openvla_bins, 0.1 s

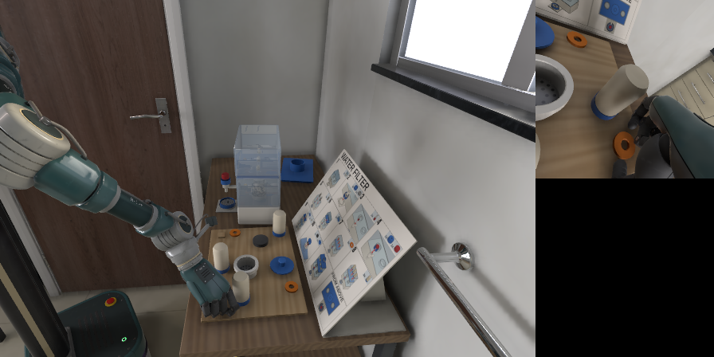R -120 311 722, 0 88 48, 81 28 -51, 28, tips 16 17 106, 16 76 107, 6 43 74, -10 40 66, -21 39 60. Base. Camera 628, 0 -87 -49

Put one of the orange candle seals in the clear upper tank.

128 128 128 128 128 128 51 129 132 128 128 124 128 128 128 128 128 128 128 128 128 128 128 128 128
